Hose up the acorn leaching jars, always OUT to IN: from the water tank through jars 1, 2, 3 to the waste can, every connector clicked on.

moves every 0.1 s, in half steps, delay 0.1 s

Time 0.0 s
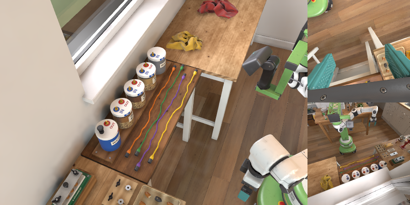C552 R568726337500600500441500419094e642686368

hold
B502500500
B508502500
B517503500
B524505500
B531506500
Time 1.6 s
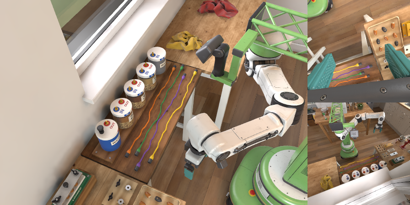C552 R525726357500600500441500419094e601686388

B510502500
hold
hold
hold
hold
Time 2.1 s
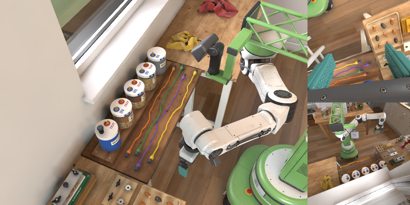C552 R522726359500600500441500419094e596686390

R500498500
R500492500e500494500
R500480500e500480500
R500466500e500466500
R500454500e500456500
R502446501e499452502
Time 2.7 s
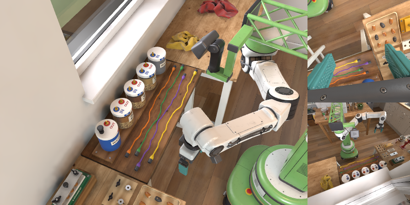C552 R522721359500600500441500419094e596682390

R502446501e499454502
R500454500e499456502
R500460500e500458500
R500460500e500460500
R500460500e500462500
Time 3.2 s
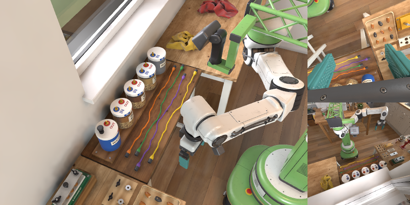C552 R522708359500600500441500419094e595670390

R500462500e500462500
R500462500e501462498
R500458500e501458498
R500460500e501456498
R502472501e504464498
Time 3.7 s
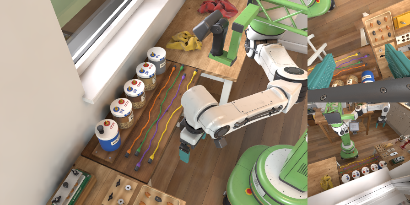C552 R522697359500600500441500419094e595659390

R502488501
R500496500
hold
hold
hold
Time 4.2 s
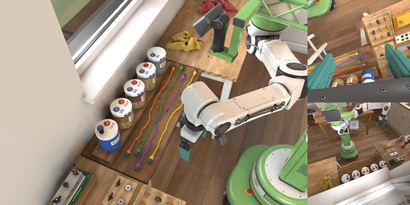C552 R522695359500600500441500419094e596655390

R500512500500500500460
R499532502502498504460
R494562508508488512460
R490582512513480522500e544562480
R483582520517474530460e554572480
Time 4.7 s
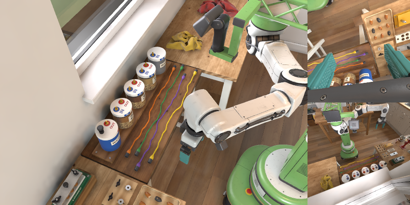C552 R521704360494600503446500416087e598660388

R479570524518470537460e563574485
R476560525519470540460
R474554525516470540463
R472550526515470541500
R472546526510470543500
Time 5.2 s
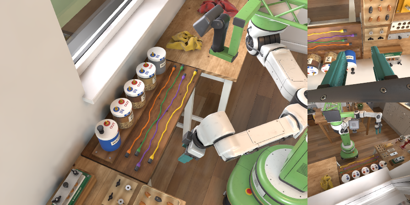C552 R514722366460591512470500404042e614680384

R472544526508470543500e561588515
R472544526505470544500e560588522
R471546528503470542500e552586526
R471548531502468541500e542580528
R470552532499466536500
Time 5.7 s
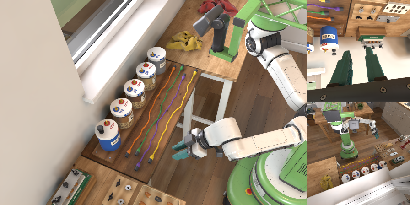C552 R507734373426567501498499400027e629703389

R470554535497464531500
R470554538497464521500
R472556536498464511500
R471560533499462502500
R473564535502458491500
